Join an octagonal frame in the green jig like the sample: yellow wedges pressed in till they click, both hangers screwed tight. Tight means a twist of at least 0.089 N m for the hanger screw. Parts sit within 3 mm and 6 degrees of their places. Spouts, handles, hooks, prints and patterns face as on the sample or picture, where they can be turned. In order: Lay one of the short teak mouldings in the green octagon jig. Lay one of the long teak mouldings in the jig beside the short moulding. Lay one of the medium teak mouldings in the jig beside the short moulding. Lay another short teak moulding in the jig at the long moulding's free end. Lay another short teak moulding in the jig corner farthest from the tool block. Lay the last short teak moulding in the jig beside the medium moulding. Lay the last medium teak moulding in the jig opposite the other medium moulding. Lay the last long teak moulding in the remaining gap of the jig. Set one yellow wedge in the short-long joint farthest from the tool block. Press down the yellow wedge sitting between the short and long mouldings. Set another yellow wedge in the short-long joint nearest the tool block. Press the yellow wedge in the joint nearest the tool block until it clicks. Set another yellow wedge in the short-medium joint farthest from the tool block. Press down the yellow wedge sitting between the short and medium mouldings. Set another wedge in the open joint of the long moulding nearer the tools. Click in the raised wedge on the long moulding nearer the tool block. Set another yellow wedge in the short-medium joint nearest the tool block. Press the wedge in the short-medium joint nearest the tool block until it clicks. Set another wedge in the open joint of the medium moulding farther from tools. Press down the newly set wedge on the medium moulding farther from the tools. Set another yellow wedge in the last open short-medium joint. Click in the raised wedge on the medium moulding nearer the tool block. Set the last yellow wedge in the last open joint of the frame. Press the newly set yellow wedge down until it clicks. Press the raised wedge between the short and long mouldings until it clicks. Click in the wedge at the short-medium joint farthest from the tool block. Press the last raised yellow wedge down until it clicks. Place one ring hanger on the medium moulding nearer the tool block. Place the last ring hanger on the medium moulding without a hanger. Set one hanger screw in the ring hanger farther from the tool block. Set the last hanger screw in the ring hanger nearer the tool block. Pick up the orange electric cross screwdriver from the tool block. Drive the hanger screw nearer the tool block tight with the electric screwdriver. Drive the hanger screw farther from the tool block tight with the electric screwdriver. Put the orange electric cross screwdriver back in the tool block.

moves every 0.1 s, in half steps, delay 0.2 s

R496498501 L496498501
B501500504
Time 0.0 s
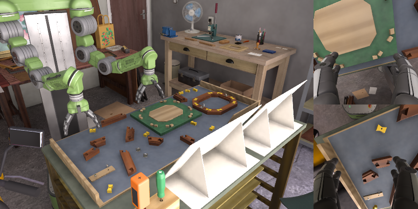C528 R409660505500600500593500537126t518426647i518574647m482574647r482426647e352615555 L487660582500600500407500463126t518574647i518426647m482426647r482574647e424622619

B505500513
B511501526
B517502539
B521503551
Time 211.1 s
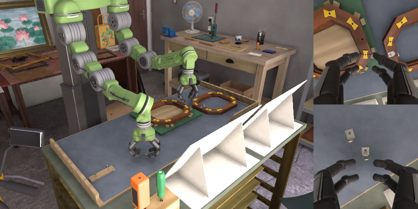C528 R484677474500600500600500500039t519469636i518524630m482524630r482475630e433610532 L540661580500600500595500530032t519524646i518476647m482476647r482524647e484618629

Rt500501498i500499499m500498499r500502499
Rt500507498i500486494m500486494r500514494
Rt500501500i500501500m500501500r500499500
hold
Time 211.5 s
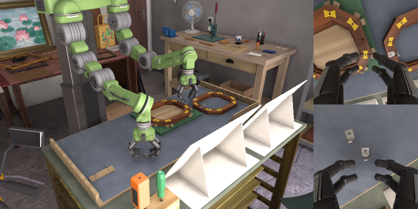C528 R484677474500600500600500500040t519470631i518527630m482527630r482473630e433610533 L540661580500600500595500530032t519524646i518476647m482476647r482524647e484618629

Rm500508503 L499498502
Rt500499500
hold
hold
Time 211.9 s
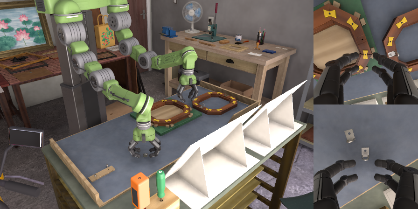C528 R484677474500600500600500500039t519472631i518527630m482528630r482472630e433610533 L540661580500600500595500530032t519524646i518476647m482476647r482524647e484618629

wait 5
R497506505t500507500i500495500m500495500r500505500
R497516505
R497516505r500505500
R499510502i500495500m500495500r500505500
R499510502i500495500m500495500r500505500
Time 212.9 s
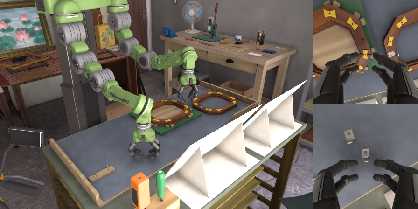C528 R484680474500600500600500500030t519478630i518524630m482524630r482476630e433611533 L540661580500600500595500530032t519524646i518476647m482476647r482524647e484618629

R497514503t500501500r500505500
R499508502499502498500t500502500i500495500m500495500r500505500
Rt500503500i500495500m500496500r500505500
R499498504500500500500t500504500m500496500r500505500
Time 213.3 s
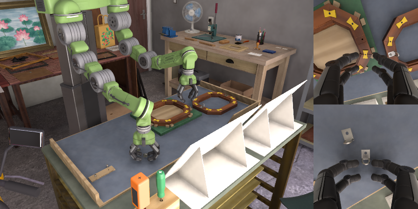C528 R484682474500600500600500500024t519479630i518519630m482519630r482481630e433612533 L540661580500600500595500530032t519524646i518476647m482476647r482524647e484618629

Rt500504500i500495500m500496500r500505500
Rt500504500i500495500m500496500r500505500
Rt500504500m500496500r500504500
Rt500500499i500499500m500499500r500501500
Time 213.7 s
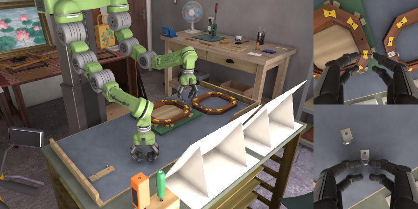C528 R484683474500600500600500500015t519483631i518514630m482515630r482487630e433612533 L540661580500600500595500530032t519524646i518476647m482476647r482524647e484618629

Rt500502498i500496497m500498498r500503498
Ri500494497m500497498
Rt500505498i500493497m500495498r500505498
hold
hold
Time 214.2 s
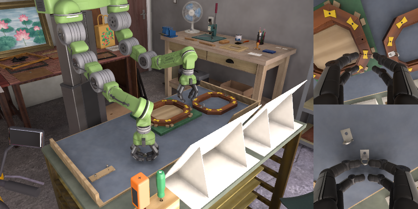C528 R484683474500600500600500500014t519483630i518514630m482511629r482491629e433612532 L540661580500600500595500530032t519524646i518476647m482476647r482524647e484618629

Rt500504498m500499500
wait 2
R497486503
R497470505500498500500
R500444516500488500500
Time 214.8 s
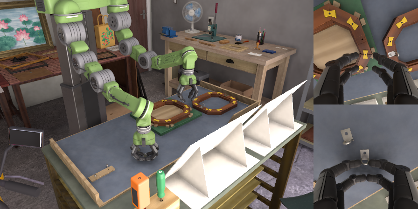C528 R484682474500600500600500500014t519484631i518514631m482508628r482493628e433612532 L540661580500600500595500530032t519524646i518476647m482476647r482524647e484618629

R501428535500476500500
R504432559500456500500
R506448583500438500500e491500550 Le503500497
R511472609500418500500
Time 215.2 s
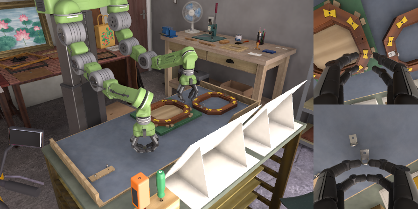C528 R484671478501600500599499511014t519484631i518514631m482508628r482493628e432611535 L540661579500600500595500530032t519524646i518476647m482476647r482524647e484618629

R514488625501404502500
R515500637501394502500
R515498639502392501500
R513500639502390501500
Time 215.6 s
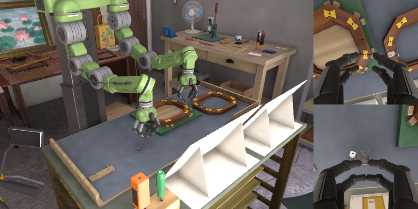C528 R487666500501600499576500565014t519484631i518514631m482508628r482493628e428614548 L540661580500600500595500530032t519524646i518476647m482476647r482524647e484618629

R513500637501392502500
R513500637501392502500
R514500635502394501500
R513498621502404499500
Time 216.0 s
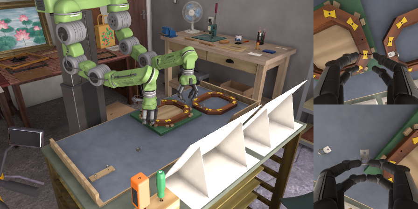C528 R490666528500600499511501599014t519484631i518514631m482508628r482493628e423616563 L540661580500600500595500530032t519524646i518476647m482476647r482524647e484618629

R510500605502418499500
R507506579502438499500
R505514555502456501500
R502518531502476499500
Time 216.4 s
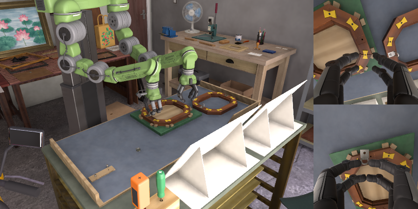C528 R493666551500600500449500586014t519484631i518514631m482508628r482493628e420616573 L540661580500600500596501530032t519524646i518476647m482476647r482524647e484618629

R499518513
R497512503
R498504501500500500500
hold
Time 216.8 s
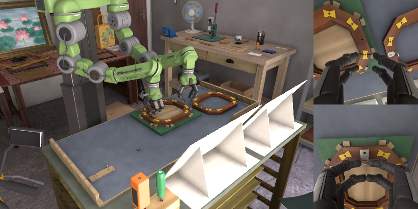C528 R493670557500600500436500577014t519484631i518514631m482508628r482493628e419617576 L541661580500600500596500530032t519524646i518476647m482476647r482524647e484618629

hold
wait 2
R498498499
hold
hold
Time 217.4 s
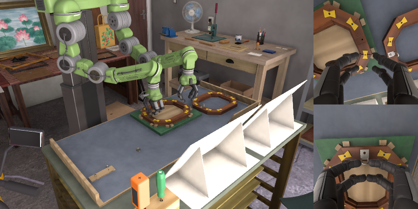C528 R493670557500600500436500577014t519484631i518514631m482508628r482493628e419618576 L541661580500600500595500530032t519524646i518476647m482476647r482524647e484618629

hold
hold
R498500501
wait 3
R498502501
R498504501t500504499i500493496
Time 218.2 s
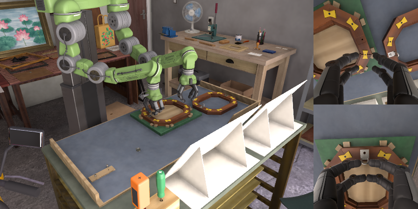C528 R493671556500600500436500577014t519484631i518514631m482508628r482493628e419618576 L541661580500600500595500530032t519524646i518476647m482476647r482524647e484618629

R499504502
R499502502500498500500
R499504502
R496506501
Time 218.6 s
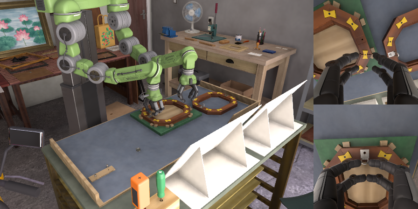C528 R493671556500600500436500577014t519484631i518513631m482508628r482493628e419618576 L541661580500600500595500530032t519524646i518476647m482476647r482524647e484618629

hold
R498500501
hold
hold
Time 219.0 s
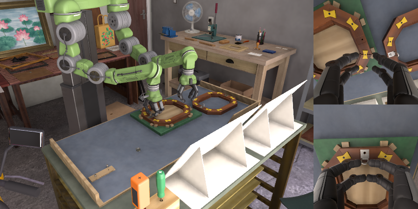C528 R493672556500600500436500577014t519484631i518513631m482508628r482493628e419619576 L540661580500600500595500530032t519524646i518476647m482476647r482524647e484618629

R498496501
R498494501
hold
R499498502
R499502502
R501504502
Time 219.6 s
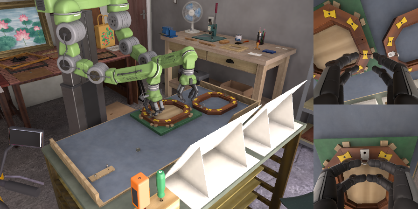C528 R493672556500600500436500577014t519484631i518513631m482508628r482493628e419618576 L541661580500600500595500530032t519524646i518476647m482476647r482524647e484618629

hold
R498500501
hold
hold
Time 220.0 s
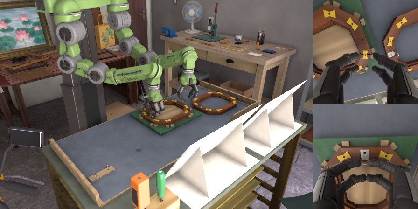C528 R494673556500600500436500577014t519484631i518513631m482508628r482493628e419619576 L541661580500600500595500530032t519524646i518476647m482476647r482524647e484618629

hold
Rt500502499i500496498
R498496501t500500499i500499500
Rt500499500i500501500m500501500r500499500
Rt500498500i500502500m500502500r500498500
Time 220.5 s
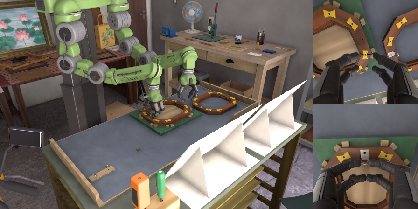C528 R493673556500600500436500577014t519484631i518513631m482508628r482493628e419619576 L540661580500600500595500530032t519524646i518476647m482476647r482524647e484618629

Rt500497500i500503500m500503500r500497500
Rt500497500i500504500m500504500r500496500
Rt500494499i500508499m500511501r500488501
Rt500497500i500506500m500511502r500488502
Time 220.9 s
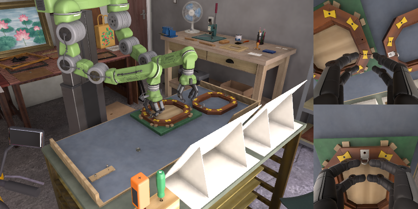C528 R493672556500600500436500577018t519481631i518515631m482510628r482491628e419618576 L541661580500600500595500530032t519524646i518476647m482476647r482524647e484618629

hold
Rt500501500r500495501
R499498502
R499488502r500498500
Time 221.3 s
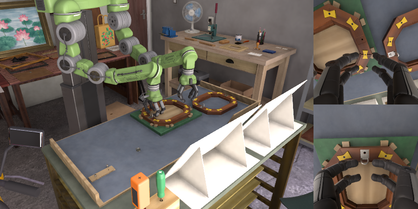C528 R493672556500600500436500577028t519477631i518522631m482520630r482480630e419618576 L541661580500600500595500530032t519524646i518476647m482476647r482524647e484618629

R499474502
R498452501
R498436501
R498440501
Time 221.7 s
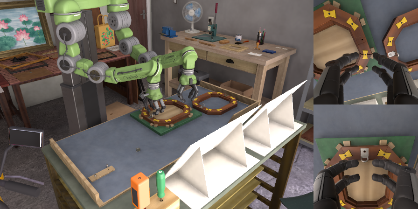C528 R493669557500600500436500577027t519478631i518522631m482521630r482478630e419618576 L541661580500600500595500530032t519524646i518476647m482476647r482524647e484618629

R498458501
R498480501
R498492501
hold
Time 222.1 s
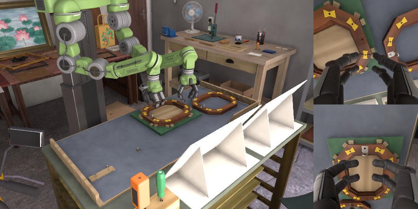C528 R494659556500600500436500577027t519478631i518522631m482521630r482478630e420612575 L540661580500600500595500530032t519524646i518476647m482476647r482524647e484618629

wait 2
B500501501
B502507507
B505518519
B508532534
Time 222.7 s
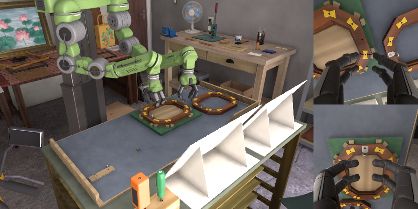C528 R494658557500600500436500577027t519478631i518522631m482521630r482478630e420612575 L541661580500600500595500530032t519524646i518476647m482476647r482524647e484618629

B510544547
B512553556
B514559561
B514561563
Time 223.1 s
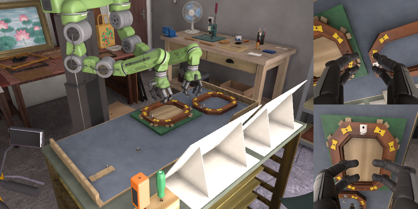C528 R507658572500600501429499571027t519478631i518522631m482521630r482478630e434612586 L552660599500600500593500538032t519524646i518476647m482476647r482524647e493618645

R493496498 B513559562
B511554557
B510545548
B508534536
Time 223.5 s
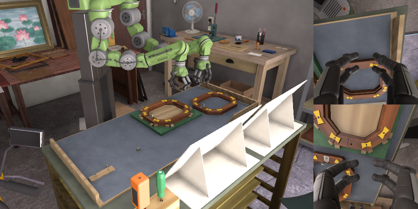C528 R535659613499600500418499557027t519478631i518522631m482521630r482478630e458612612 L574661648499600499585501553032t519524646i518476647m482476647r482524647e506618680

B505520523
hold
hold
hold
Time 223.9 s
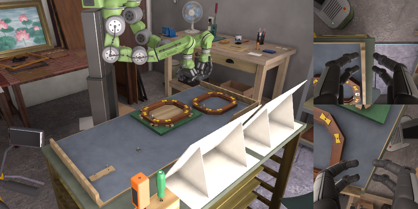C528 R546658640500600499412500548027t519478631i518522631m482521630r482478630e471612630 L582661679500600499578501562032t519524646i518476647m482476647r482524647e511618703

hold
hold
hold
hold
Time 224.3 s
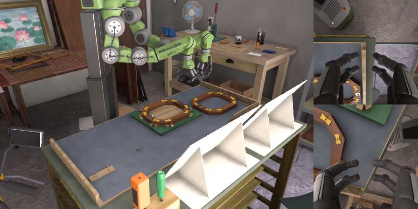C528 R546658638500600501412500548027t519478631i518522631m482521630r482478630e471612630 L581660676500600500578500562032t519524646i518476647m482476647r482524647e511618703

hold
hold
hold
R493508489500504500500t500499500i500501500m500501501
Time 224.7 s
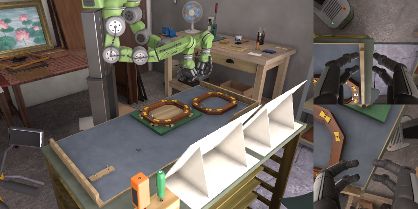C528 R547658640500600500412500548027t519478631i518522631m482521630r482478630e471612630 L582661679500600499578501563032t519524646i518476647m482476647r482524647e511618703

R488514480500510500500t500494500i500506500m500507501r500494501
R479514460500518500500m500507500r500494500
R471504441500526500500
R460500416500538500500
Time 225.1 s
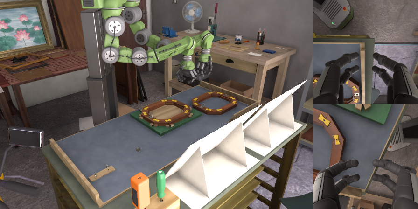C528 R545660637500600500414499551030t519477631i518523631m482523631r482477630e470613629 L581661678500600500578500563032t519524646i518476647m482476647r482524647e511618703

R451500397500546500500
R446500386498552501500e462516475
R443500383498554501500e466516476
R444498380498554501500
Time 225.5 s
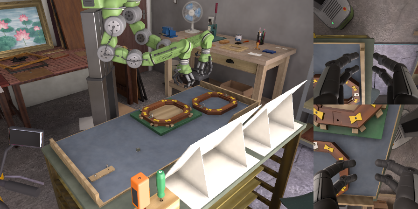C528 R538661621500600501429499570039t519472631i518528631m482528630r482472630e463615625 L582661678500600499578501563032t519524646i518476647m482476647r482524647e511618703

R444498380498554501500
R445500382499554502500
R445500382499554502500
R444498380498554501500
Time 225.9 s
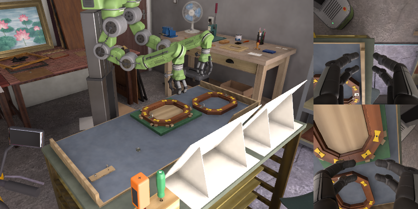C528 R527661597501600501460500592039t519472631i518528631m482528630r482472630e456618620 L581661678500600500578500563032t519524646i518476647m482476647r482524647e511618703

R444498379498554501500
R444498379498554501500e506492463
R442500381499554502500
R442500381496554501500
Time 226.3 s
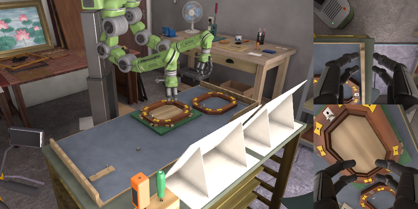C528 R516661573501600501497499600039t519472631i518528631m482528630r482472630e454618615 L581661678500600500578500563032t519524646i518476647m482476647r482524647e511618703

R444500380496554501500
R444498380498554501500
R444496380498554501500
R444496380498556501500
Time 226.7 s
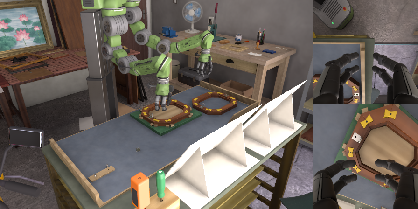C528 R505661549500600501534499594039t519472631i518528631m482528630r482472630e456617605 L581661678500600500578500563032t519524646i518476647m482476647r482524647e511618703

R444496380498556501500
R444496380498554501500
R444498380496554501500
R445504382496554501500
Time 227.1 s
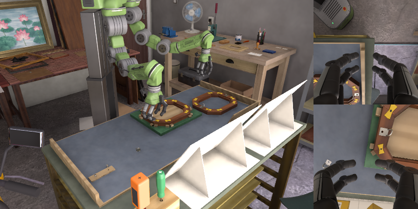C528 R494661524500600501568499574039t519472631i518528631m482528630r482472630e458616590 L581661678500600500578500563032t519524646i518476647m482476647r482524647e511618703

R445514384498552501500
R451530397498546501500
R460544414496540501500
R470554436496530499500
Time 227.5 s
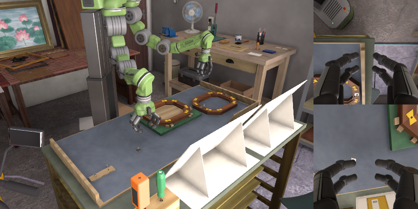C528 R483663500500600501590500544039t519472631i518528631m482528630r482472630e457612572 L581661678500600500578500563032t519524646i518476647m482476647r482524647e511618703

R480554456496522499500
R490542478
R496526493
R500510500498502499500
